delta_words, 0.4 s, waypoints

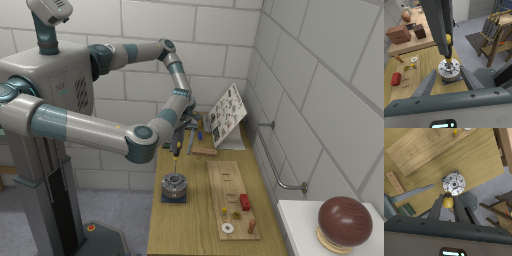R -1 792 1042, -1 100 0, -57 0 -82, 31. L 13 846 1094, -11 61 -78, -99 0 14, 75. Camera 1043, 5 54 84, 100 -8 0

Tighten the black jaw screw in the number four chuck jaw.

R up 6 near 2 ccw 14 close 10 L right 0 tipnear 1
